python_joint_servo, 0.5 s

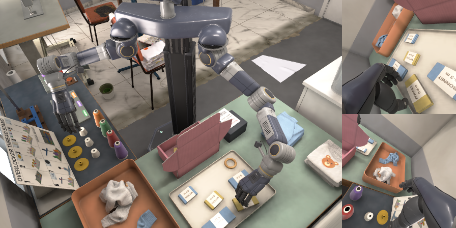R joints 64 82 -55 92 89 -88 -10, 502 -292 295, 0 0 -100, 82 57 0, 96, tips 15 -12 123, 21 106 124, 4 106 125, -13 107 122, -28 104 102. L joints 60 64 -59 53 85 -75 -81, 577 443 81, 19 12 -97, -55 84 0, 43, tips 15 -18 125, 21 -76 126, 4 -76 126, -13 -76 122, -27 -79 109. Torso joints 541. Base. Camera 1034 331 1077, -61 -23 -76, -26 96 -8
right.servo_j([1.112, 1.440, -0.967, 1.597, 1.554, -1.539, -0.173])
right.gripper.move(0.096)
right.move_thumb(0.015, -0.012, 0.123)
right.move_index(0.021, 0.106, 0.124)
right.move_middle(0.004, 0.106, 0.125)
right.move_ring(-0.013, 0.107, 0.122)
right.move_little(-0.028, 0.104, 0.102)
left.servo_j([1.055, 1.124, -1.035, 0.925, 1.475, -1.307, -1.409])
left.gripper.move(0.043)
left.move_thumb(0.015, -0.018, 0.125)
left.move_index(0.021, -0.076, 0.126)
left.move_middle(0.004, -0.076, 0.126)
left.move_ring(-0.013, -0.076, 0.122)
left.move_little(-0.027, -0.079, 0.109)
torso.move(0.541)
base.move(0.000, 0.000, 0.000)

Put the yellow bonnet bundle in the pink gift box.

left.gripper.move(0.096)
left.move_thumb(0.014, 0.036, 0.107)
left.move_index(0.021, -0.130, 0.107)
left.move_middle(0.004, -0.128, 0.109)
left.move_ring(-0.013, -0.125, 0.108)
left.move_little(-0.031, -0.122, 0.086)
